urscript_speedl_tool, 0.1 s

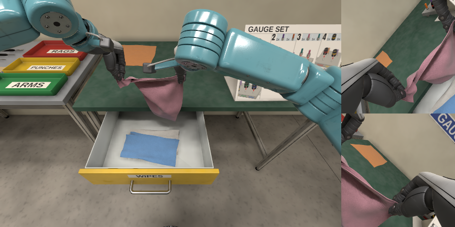R 30 262 375, 0 97 23, 0 -23 97, 0, tips 16 41 126, 22 52 126, 5 47 125. L -158 262 378, -1 100 -3, -22 -3 -97, 0, tips 17 -46 122, 19 -57 125, 4 -50 122. Base. Head 0 49. Camera 1311, 0 75 66, 100 0 0

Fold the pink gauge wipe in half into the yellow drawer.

speedl(in_tool([-0.002, 0.000, -0.004, -0.11, 0.00, 0.01]), a=5) # right
rq_move(255) # right
set_thumb([0.000, 0.000, 0.000]) # right
set_index([0.000, 0.000, 0.000]) # right
set_middle([0.000, 0.000, 0.000]) # right
speedl(in_tool([0.004, 0.000, -0.010, -0.01, 0.00, -0.69]), a=5) # left
rq_move(255) # left
set_thumb([0.000, 0.000, 0.000]) # left
set_index([0.000, 0.000, 0.000]) # left
set_middle([0.000, 0.000, 0.000]) # left
set_base([0.000, 0.000, 0.00])
set_head([0.00, 0.00])
